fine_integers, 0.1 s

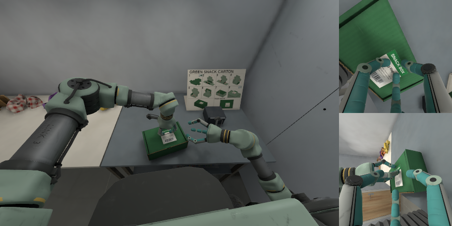R 435 -174 941, 56 76 -33, -44 -6 -90, 57, tips 0 -37 146, 31 18 147, -31 18 146. L 479 -46 895, 12 2 -99, 97 22 13, 30, tips 0 23 146, 21 -9 146, -21 -10 147. Base. Head -8 46. Camera 104 -13 1433, 69 -9 -72, -14 -99 0
43481,-17366,94119,-16927,8838,-2139,5679,0,-3711,14624,3122,1784,14654,-3129,1805,14627,47874,-4582,89464,19123,23830,1461,3015,0,2284,14649,2107,-913,14641,-2117,-1001,14652,0,0,0,-1384,8039

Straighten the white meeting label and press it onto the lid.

44615,-23175,95470,-16929,8822,-2165,5998,0,-3817,14596,3209,1828,14650,-3290,1908,14618,46548,-4795,88831,19195,23863,1439,3740,0,2271,14645,2319,-1634,14846,-2217,-1701,14852,-2,-2,-1,-1380,8034
